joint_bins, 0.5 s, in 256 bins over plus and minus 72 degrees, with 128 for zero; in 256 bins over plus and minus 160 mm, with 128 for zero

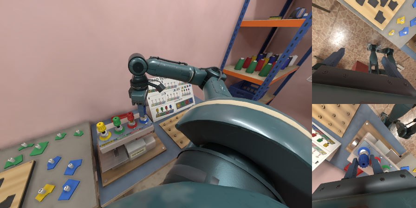R joints 78 73 -64 123 95 -105 -164, 360 -311 1025, 0 -1 -100, -56 83 -1, 37. L joints -6 114 26 123 120 -92 40, 323 329 1112, 0 0 -100, 0 -100 0, 110. Torso joints 396. Base. Head -51 37. Camera 84 -68 1338, 50 -62 -60, -78 -63 0

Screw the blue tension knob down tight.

128 128 128 128 128 128 127 0 128 128 128 128 128 128 128 255 128 128 128 128 128 128
